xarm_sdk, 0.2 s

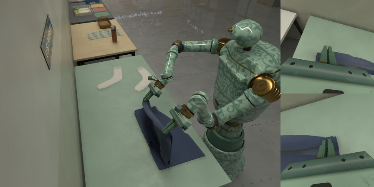R 633 -51 962, 70 17 -69, 24 -97 0, 5. L 574 335 1084, 71 16 -68, 23 -97 0, 3. Base. Camera 720 916 1791, -4 -78 -63, -100 8 -3
right.set_servo_cartesian([633.0, -51.0, 961.7, 180.0, -46.5, 13.9])
right.set_gripper_position(39)
left.set_servo_cartesian([574.3, 334.5, 1083.8, 179.6, -47.1, 13.5])
left.set_gripper_position(22)
base.move(0.0, 0.0, 0.0)

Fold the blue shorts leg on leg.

right.set_servo_cartesian([633.4, -51.4, 961.5, 179.8, -46.4, 13.9])
right.set_gripper_position(34)
left.set_servo_cartesian([573.6, 335.8, 1084.5, 179.8, -47.2, 13.5])
left.set_gripper_position(0)
base.move(-0.2, -0.3, 0.0)
